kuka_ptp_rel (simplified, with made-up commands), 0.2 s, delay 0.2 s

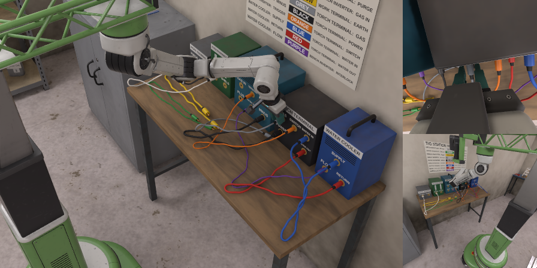R joints -28 51 77 101 -34 -94 -54, 809 -208 958, 36 -3 -93, -8 -100 0, 23. Torso joints 542. Base. Camera -205 -1037 2085, 45 58 -68, 78 -63 -2

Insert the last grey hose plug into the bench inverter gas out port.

PTP_REL {A1 -4.03, A2 -0.22, A3 1.28, A4 6.72, A5 -1.64, A6 -3.26, A7 0.60}
GRIP(18.4)
